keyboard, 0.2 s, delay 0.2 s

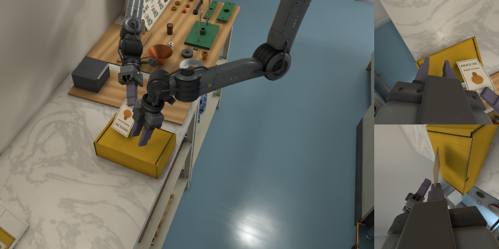R -144 906 878, 7 43 -90, 31 85 43, 0. L -106 908 727, -31 93 -21, -57 0 82, 36. Base. Camera 1078, 4 75 66, 100 -5 0

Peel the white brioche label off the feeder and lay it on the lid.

R> d7 f1 s17 q5
